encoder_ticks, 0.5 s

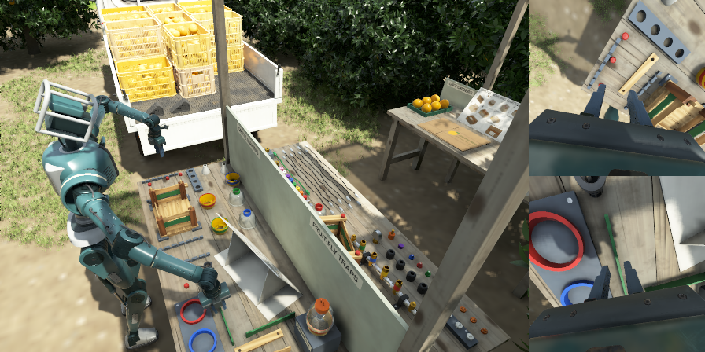R joints 80 72 -117 49 -61 54 -121, 411 -660 71, 13 1 -99, 99 -1 13, 26. L joints 114 71 -122 118 -88 78 -114, 387 328 215, 0 0 -100, 37 -93 0, 40. Torso joints 491. Base. Camera 268 -1409 1297, 33 72 -61, 91 -41 0
2956,2866,713,2604,1350,2667,677,26,3343,2858,660,3386,1048,2938,749,40,491,0,0,2048

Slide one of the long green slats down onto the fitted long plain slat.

2841,2793,750,2481,1448,2637,590,26,3343,2859,660,3386,1047,2938,749,40,491,0,0,2048
